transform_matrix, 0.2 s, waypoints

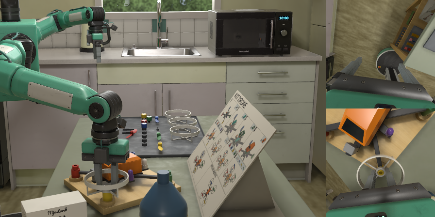R 298 -876 855, 0 0 -100, 91 -41 0, 28. L 417 276 1023, 0 0 -100, 0 -100 0, 110. Base. Camera 158 -2013 1341, 24 94 -24, 97 -25 -1
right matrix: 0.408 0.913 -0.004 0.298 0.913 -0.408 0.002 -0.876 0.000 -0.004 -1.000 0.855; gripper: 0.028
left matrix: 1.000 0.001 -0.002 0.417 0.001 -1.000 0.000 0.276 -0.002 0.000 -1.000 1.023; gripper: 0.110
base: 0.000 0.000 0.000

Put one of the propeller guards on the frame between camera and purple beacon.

right matrix: 0.415 0.910 -0.002 0.299 0.910 -0.415 0.002 -0.876 0.001 -0.003 -1.000 0.854; gripper: 0.038
left matrix: 1.000 0.001 -0.002 0.418 0.001 -1.000 -0.001 0.277 -0.002 0.001 -1.000 1.023
